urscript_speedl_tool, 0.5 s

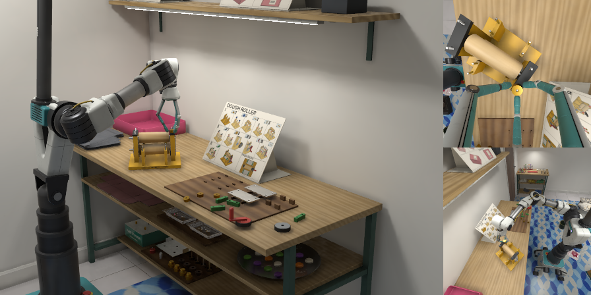R -235 693 2536, 0 100 0, 99 0 15, 30, tips 0 -21 200, 19 11 200, -18 11 200. Base. Camera 1663, 0 29 96, 100 1 0

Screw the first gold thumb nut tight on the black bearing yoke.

speedl(in_tool([0.000, 0.001, 0.000, 0.00, 0.01, -2.20]), a=5)
rq_move(211)
set_thumb([0.000, 0.000, 0.000])
set_index([0.000, 0.000, 0.000])
set_middle([0.000, 0.000, 0.000])
set_base([0.000, 0.000, 0.000])
